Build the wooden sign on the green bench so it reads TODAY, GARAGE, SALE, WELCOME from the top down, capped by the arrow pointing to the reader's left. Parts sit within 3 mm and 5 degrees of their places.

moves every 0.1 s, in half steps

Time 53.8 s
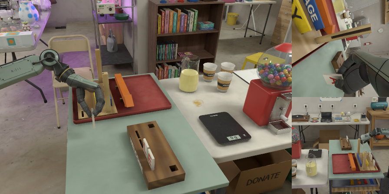C531 R450630431521579442594500534003t520545648i527567650m505567650r484562645e335588410

R594494446498498498500
R599494453497496496500t501514496i499491497m501494497
R600494457
R601494461500496498500
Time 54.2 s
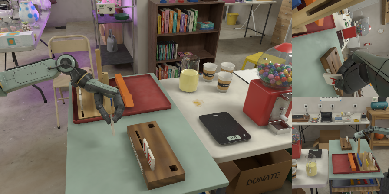C531 R471629420522578441594499535003t520545649i527567650m505566650r484562645e349588414

R601494463500496498500
R601496463
R594500467500498498500
R563514478
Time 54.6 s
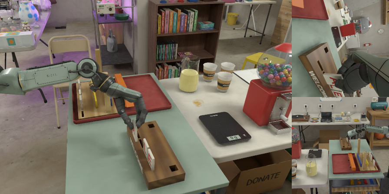C531 R493629412523578441593499537003t520545649i527567650m505566650r484562645e368583416

R533526490500498498500
R512520498
R502508502
hold
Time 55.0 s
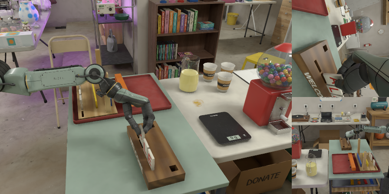C531 R497633410524577441593499537003t520545649i527567650m505566650r484562645e372582416

hold
hold
R500500500502498500500
R498502500502498502500
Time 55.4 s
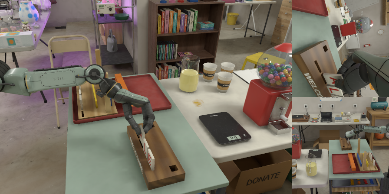C531 R497633410525578442593498538003t520545649i527567650m505566650r484562645e371582416

R498502500503498504500
R500504502
R502504500500500502500
R500506500
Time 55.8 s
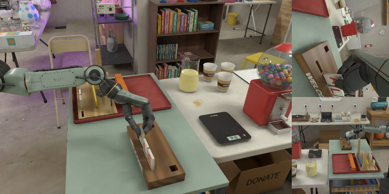C531 R497634410524579443592500539003t520545649i527567650m505566650r484562645e372582416

R500508500
R498510500
R500512500
R500516500
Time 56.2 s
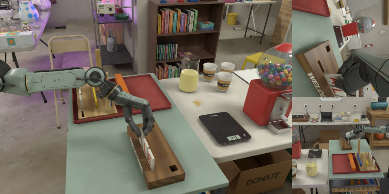C531 R497636410524579443592500539003t520545649i527567650m505566650r484562645e372582416

R500514500
R500508500
R500504500
hold
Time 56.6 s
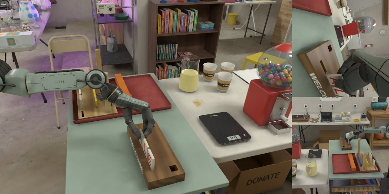C531 R497638410524579443592500539003t520545649i527567650m505566650r484562645e372582416

hold
R500502500t500507498i500495498m500497498
R500500500t501500500i500499500m500499500
Rt500499500i500501500m500501500r500501500
Ri500501500
Rt500500499i500501500m500501500r500502500
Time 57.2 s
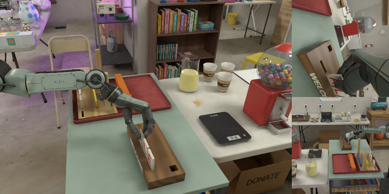C531 R497638410524579443592500539006t520543649i527569650m505568650r484563645e372582416

R500498500t500499500i500501500m500502500r500502500
Rt500495500i500505500m500506500r500506500
R500496500t500492500i500508500m500509500r500512500
R500490500t500490500i500510500m500510500
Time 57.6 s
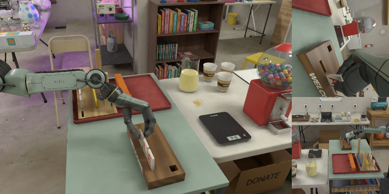C531 R497638410524579443592500539015t520539649i527573650m505573650r484569645e372582416

R500484500t500490500i500511500m500510500r500514500
R498468500t500493500m500508500r500511500
R491452506
R461456521t500498500m500502500
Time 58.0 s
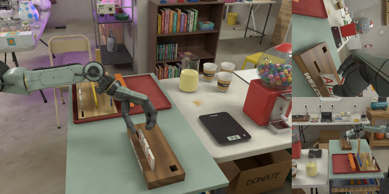C531 R496629411524579443592500539036t519529649i527584650m505584650r484584645e371582416

R430470537500502500500
R415482546
R409490549498504500500
R409496549
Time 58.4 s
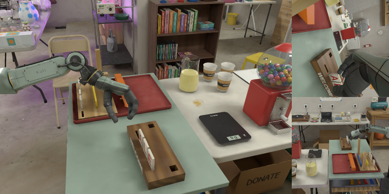C531 R476626422524579443593499537037t519528649i527584650m505584650r484585645e356586416

R409496549
R410496551500504502500
R410496553
R413496557
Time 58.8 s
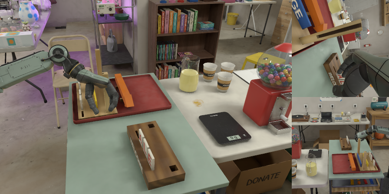C531 R456624433523579443593499536037t519528649i527584650m505584650r484585645e342588413

R415498560500504502500
R420500565
R425502571
R430504576500504502500
